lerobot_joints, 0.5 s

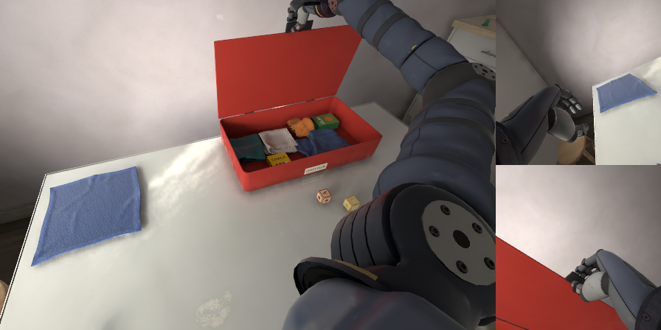R joints 107 85 -91 71 69 -39 18, 577 -721 421, 47 -24 -85, 76 -38 53, 4, tips 15 40 122, 21 58 125, 5 60 124, -13 63 121, -28 67 109. L joints 44 88 -65 137 11 -31 82, 472 251 224, 41 -26 -87, -87 18 -46, 30, tips 15 -25 124, 21 -69 125, 4 -70 125, -13 -69 122, -28 -72 109. Torso joints 674. Base. Head -45 46. Camera 107 -57 646, 49 -49 -72, -71 -71 0
{"right_j1.pos": 107.5, "right_j2.pos": 85.3, "right_j3.pos": -91.0, "right_j4.pos": 70.9, "right_j5.pos": 68.6, "right_j6.pos": -38.7, "right_j7.pos": 17.7, "right_grip.pos": 5, "right_thumb_x.pos": 15.4, "right_thumb_y.pos": 40.0, "right_thumb_z.pos": 122.4, "right_index_x.pos": 21.1, "right_index_y.pos": 58.5, "right_index_z.pos": 124.7, "right_middle_x.pos": 4.5, "right_middle_y.pos": 60.3, "right_middle_z.pos": 124.5, "right_ring_x.pos": -12.8, "right_ring_y.pos": 63.1, "right_ring_z.pos": 121.2, "right_little_x.pos": -27.8, "right_little_y.pos": 66.6, "right_little_z.pos": 109.4, "left_j1.pos": 44.5, "left_j2.pos": 87.9, "left_j3.pos": -65.0, "left_j4.pos": 136.6, "left_j5.pos": 11.0, "left_j6.pos": -30.7, "left_j7.pos": 82.1, "left_grip.pos": 31, "left_thumb_x.pos": 14.8, "left_thumb_y.pos": -24.6, "left_thumb_z.pos": 124.4, "left_index_x.pos": 21.0, "left_index_y.pos": -69.1, "left_index_z.pos": 125.4, "left_middle_x.pos": 4.0, "left_middle_y.pos": -69.7, "left_middle_z.pos": 125.0, "left_ring_x.pos": -12.9, "left_ring_y.pos": -69.4, "left_ring_z.pos": 121.8, "left_little_x.pos": -27.6, "left_little_y.pos": -71.8, "left_little_z.pos": 109.4, "t1.pos": 673.7, "forward.pos": 0.0, "left.pos": 0.0, "turn_left.pos": 0.0, "pan.pos": -44.9, "tilt.pos": 46.0}

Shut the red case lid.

{"right_j1.pos": 106.8, "right_j2.pos": 94.5, "right_j3.pos": -89.7, "right_j4.pos": 84.7, "right_j5.pos": 64.5, "right_j6.pos": -41.1, "right_j7.pos": 23.2, "right_grip.pos": 5, "right_thumb_x.pos": 15.3, "right_thumb_y.pos": 38.5, "right_thumb_z.pos": 122.8, "right_index_x.pos": 21.1, "right_index_y.pos": 57.4, "right_index_z.pos": 124.6, "right_middle_x.pos": 4.5, "right_middle_y.pos": 59.2, "right_middle_z.pos": 124.5, "right_ring_x.pos": -12.7, "right_ring_y.pos": 63.3, "right_ring_z.pos": 121.8, "right_little_x.pos": -27.8, "right_little_y.pos": 65.3, "right_little_z.pos": 109.4, "left_j1.pos": 44.5, "left_j2.pos": 87.9, "left_j3.pos": -65.0, "left_j4.pos": 136.6, "left_j5.pos": 11.0, "left_j6.pos": -30.7, "left_j7.pos": 82.1, "left_grip.pos": 31, "left_thumb_x.pos": 14.9, "left_thumb_y.pos": -24.3, "left_thumb_z.pos": 124.4, "left_index_x.pos": 21.0, "left_index_y.pos": -69.0, "left_index_z.pos": 125.4, "left_middle_x.pos": 4.0, "left_middle_y.pos": -69.7, "left_middle_z.pos": 125.0, "left_ring_x.pos": -12.9, "left_ring_y.pos": -69.5, "left_ring_z.pos": 121.7, "left_little_x.pos": -27.3, "left_little_y.pos": -72.0, "left_little_z.pos": 109.4, "t1.pos": 673.7, "forward.pos": 0.0, "left.pos": 0.0, "turn_left.pos": 0.0, "pan.pos": -44.9, "tilt.pos": 46.0}
